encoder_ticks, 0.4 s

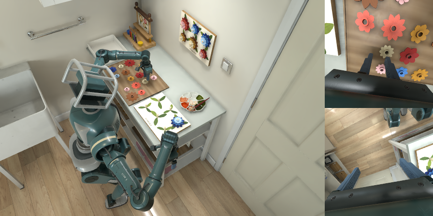R joints 114 81 -93 124 -75 104 -135, 331 -337 182, 0 1 -100, -1 100 1, 110. L joints 90 66 -88 92 90 -92 34, 472 389 84, 0 0 -100, -14 99 0, 34. Torso joints 308. Base. Camera 57 -840 1335, 26 57 -78, 92 -39 2
3344,2965,987,3462,1199,3234,513,110,3067,2799,1048,3095,3075,1003,2436,34,308,0,0,2048

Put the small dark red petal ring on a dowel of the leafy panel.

3344,2965,988,3462,1199,3235,513,110,3058,2877,1050,2998,3065,1007,2252,34,308,0,0,2048
